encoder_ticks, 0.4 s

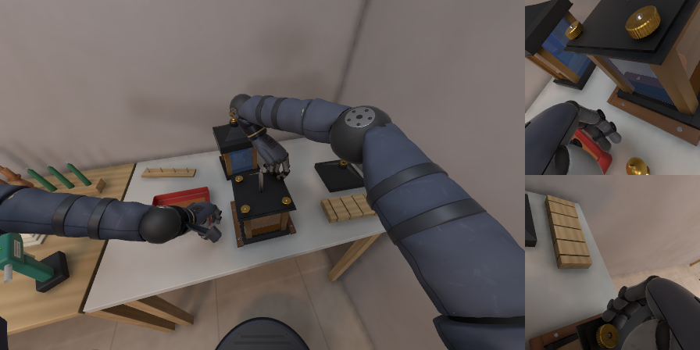R joints 100 -8 -115 46 112 -116 172, 560 -40 180, 0 0 -100, -57 -82 0, 31, tips 14 24 124, 24 70 126, 6 69 125, -10 40 61, -21 40 55. L joints 96 55 -122 138 31 -62 87, 411 161 77, 0 0 -100, -97 26 0, 40, tips 15 -19 124, 24 -74 125, 6 -74 125, -10 -40 66, -21 -39 60. Torso joints 696. Base. Head 0 45. Camera 132 0 590, 71 0 -70, 0 -100 0
3189,1961,738,2566,3320,731,4007,31,14,24,124,24,70,126,6,69,125,-10,40,61,-21,40,55,3142,2678,654,3622,2401,1340,3041,40,15,-19,124,24,-74,125,6,-74,125,-10,-40,66,-21,-39,60,696,0,0,2048,2049,2558

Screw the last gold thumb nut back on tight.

3215,2044,800,2834,3090,806,3762,31,14,24,124,24,70,126,6,70,125,-10,39,64,-21,39,59,3142,2679,654,3623,2401,1340,3042,39,15,-20,124,24,-74,125,6,-74,125,-10,-41,66,-21,-39,60,696,0,0,2048,2049,2558
